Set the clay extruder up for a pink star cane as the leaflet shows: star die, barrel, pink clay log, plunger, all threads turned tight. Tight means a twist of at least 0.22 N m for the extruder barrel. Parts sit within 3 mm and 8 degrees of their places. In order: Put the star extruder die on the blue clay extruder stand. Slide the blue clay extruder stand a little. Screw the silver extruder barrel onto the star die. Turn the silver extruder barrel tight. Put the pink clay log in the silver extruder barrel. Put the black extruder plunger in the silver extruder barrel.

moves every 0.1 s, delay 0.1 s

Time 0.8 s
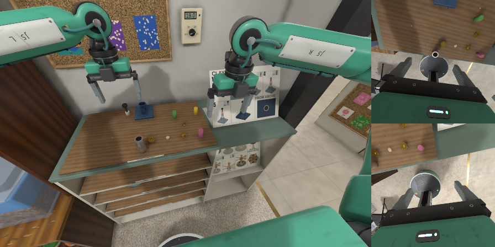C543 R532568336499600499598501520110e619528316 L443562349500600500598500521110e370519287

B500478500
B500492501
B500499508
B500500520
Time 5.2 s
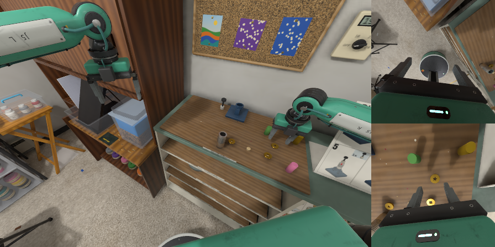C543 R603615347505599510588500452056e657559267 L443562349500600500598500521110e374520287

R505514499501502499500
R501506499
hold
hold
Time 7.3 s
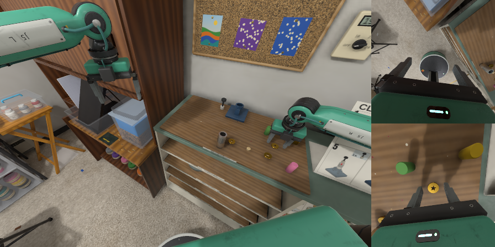C543 R605624349506599510586500449056e657560268 L443562349500600500598500521110e374520287

R499502499
R499501499
R499501499
R499501499
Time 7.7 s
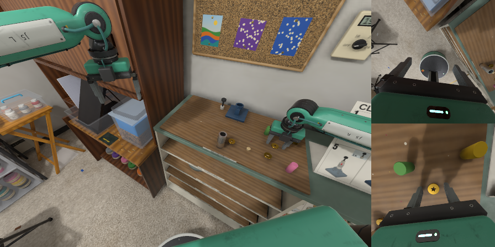C543 R605625349506599510586500449056e657560268 L443562349500600500598500521110e374520287

R500501498
R500502498
R499499499
hold
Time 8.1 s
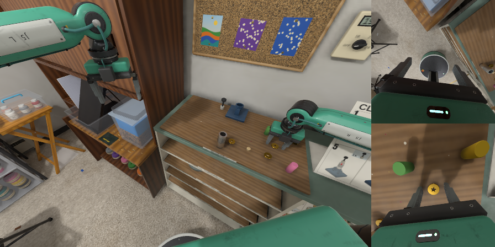C543 R605626349506599511586500449056e657560268 L443562349500600500598500521110e374520288

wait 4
R500498499
R500498499500500500468
hold
R499498499
hold
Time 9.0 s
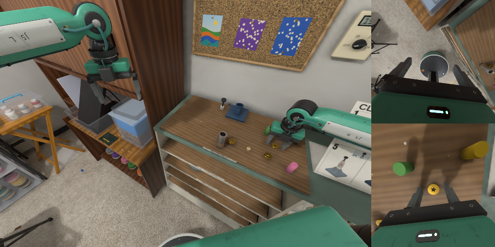C543 R605626349506599510586500449056e657560268 L443562349500600500598500521110e374520287

hold
hold
hold
hold
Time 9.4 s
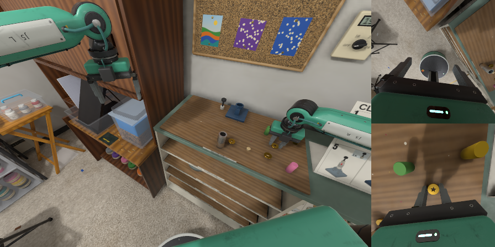C543 R605625349506599510586500449031e657560268 L443562349500600500598500521110e374520287

R499499499500500500493
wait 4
R500499498
hold
hold
hold
R499490499
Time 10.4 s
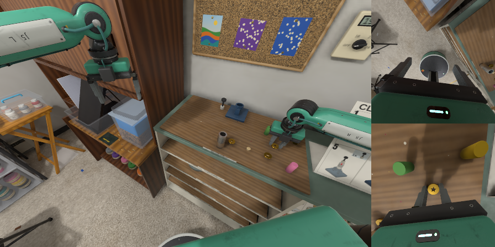C543 R605625349506599510586500449031e657560268 L443562349500600500598500521110e374520287

R499480501
R495470508
R491465519
R486469530
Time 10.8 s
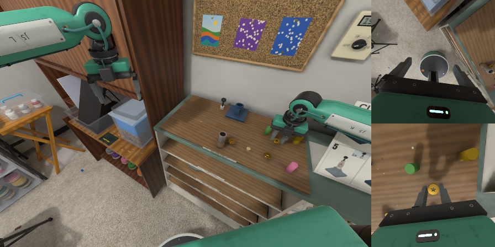C543 R603616352506599510586500449031e656559269 L443562349500600500598500521110e374520288

R482475539
R481481543
R480485544e478487546
R480488545
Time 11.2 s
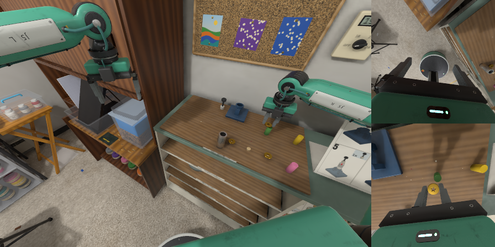C543 R596606369506599509586500449031e650555286 L443562349500600500598500521110e374520287

R480487545
R480488545
R479489545
R479490545
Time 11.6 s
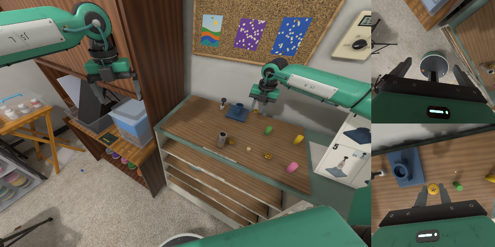C543 R587602390506599509586500449031e639551305 L443562349500600500598500521110e374520287

R480492544e465493536
R483498538501499499500e467495531
R487504530e472498524
R492509518
